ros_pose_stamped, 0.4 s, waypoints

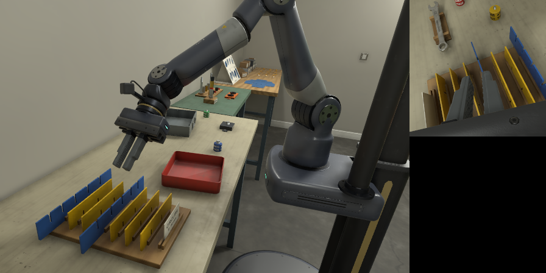R 496 396 146, 14 71 -68, 99 -17 3, 15. Base. Camera 231 855 421, 18 -91 -37, -97 -23 8
pose: {position: {x: 0.4963, y: 0.3956, z: 0.1457}, orientation: {x: -0.698, y: -0.596, z: -0.312, w: 0.246}}
gripper: {position: 0.0148}
base: {forward: 0.0000, left: 0.0000, turn_left: 0.000}

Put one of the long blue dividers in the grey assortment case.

pose: {position: {x: 0.5079, y: 0.4176, z: 0.1084}, orientation: {x: -0.666, y: -0.634, z: -0.288, w: 0.265}}
